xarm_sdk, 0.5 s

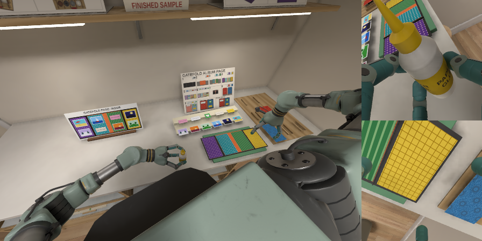R 239 -690 91, 0 0 -100, -27 -96 0, 124, tips 0 -70 147, 60 35 146, -60 35 146. L 332 -178 93, -28 -88 -38, -96 28 6, 34, tips 0 35 147, 18 -9 145, -15 -12 144. Base. Head -29 49. Camera 93 -41 685, 58 -31 -75, -48 -88 0
right.set_servo_cartesian([238.7, -690.0, 91.0, 180.0, -0.1, -15.7])
right.set_gripper_position(740)
right.move_thumb(0.0, -70.1, 146.8)
right.move_index(60.5, 34.9, 146.5)
right.move_middle(-60.3, 35.0, 146.3)
left.set_servo_cartesian([331.5, -178.5, 92.5, 170.4, -67.3, -97.2])
left.set_gripper_position(203)
left.move_thumb(0.0, 35.2, 146.6)
left.move_index(18.4, -8.7, 144.7)
left.move_middle(-15.1, -12.0, 144.3)
base.move(0.0, 0.0, 0.0)
head.move(-28.5, 48.7)

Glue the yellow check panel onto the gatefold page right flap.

right.set_servo_cartesian([238.7, -690.0, 90.9, 180.0, -0.1, -15.7])
right.set_gripper_position(745)
right.move_index(60.6, 35.1, 146.4)
right.move_middle(-60.7, 35.1, 146.2)
left.set_servo_cartesian([330.8, -180.0, 51.1, 170.3, -67.3, -97.2])
left.set_gripper_position(114)
left.move_thumb(0.0, 10.2, 137.5)
left.move_index(15.4, 1.4, 141.5)
left.move_middle(-9.9, 5.9, 137.5)
base.move(0.0, 0.2, 0.0)
